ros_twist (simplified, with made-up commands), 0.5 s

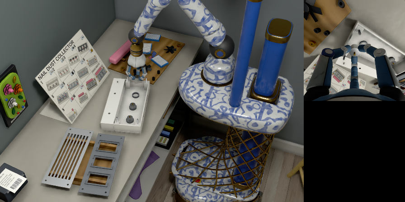R 454 55 103, 2 -1 -100, -26 97 -2, 22, tips 0 -18 146, 16 10 146, -17 10 146. Base. Camera -214 1438 1462, 28 -65 -71, -92 -38 -1

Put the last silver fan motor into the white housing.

twist: {linear: {x: -0.019, y: 0.076, z: -0.047}, angular: {x: 0.01, y: 0.00, z: 0.00}}
gripper: {position: 0.007}
thumb: {thumb_x: 0.000, thumb_y: -0.009, thumb_z: 0.004}
index: {index_x: 0.012, index_y: 0.006, index_z: 0.008}
middle: {middle_x: -0.012, middle_y: 0.006, middle_z: 0.006}
cmd_vel: {linear: {x: 0.000, y: 0.000}, angular: {z: 0.000}}
